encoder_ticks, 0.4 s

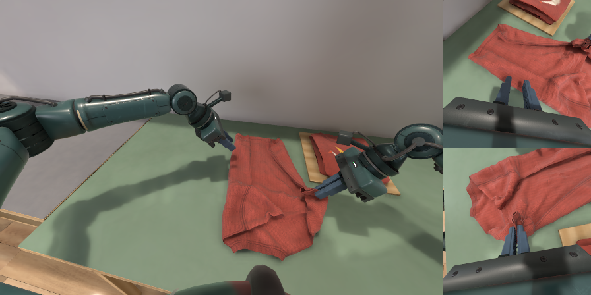R joints 78 60 -81 108 -74 68 -46, 439 -172 85, 1 52 -85, 100 -1 0, 4. L joints 88 41 -90 95 94 -51 -18, 554 79 113, 30 -54 -79, -92 -38 -9, 25. Torso joints 318. Base. Head 11 39. Camera 113 17 457, 76 15 -63, 20 -98 0
2940,2731,1124,3275,1207,2818,1522,4,3046,2519,1025,3124,3116,1468,1844,25,318,0,0,2048,2178,2493

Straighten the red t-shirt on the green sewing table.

2943,2731,1125,3275,1210,2822,1523,5,3061,2500,991,3066,3063,1526,1982,25,316,0,0,2048,2178,2493
